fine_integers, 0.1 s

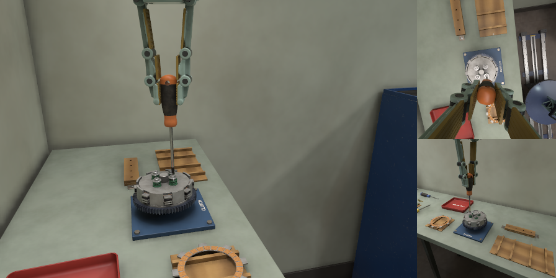R 776 -15 277, 0 0 -100, -92 -40 0, 31. Base. Camera 429 524 395, 42 -85 -32, -90 -44 0
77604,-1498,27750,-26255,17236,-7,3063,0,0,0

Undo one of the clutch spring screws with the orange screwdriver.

77484,-1570,27808,-22763,21640,-15,2135,-3,-1,1
